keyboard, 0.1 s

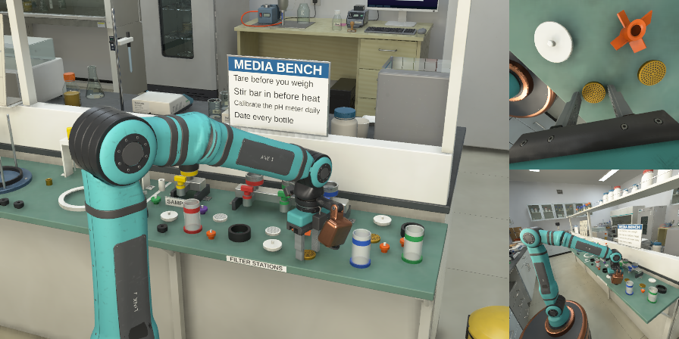R 123 780 1343, 0 100 0, 71 0 71, 50. Camera 796, 0 38 92, 100 1 0

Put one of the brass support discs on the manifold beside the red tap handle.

> x15
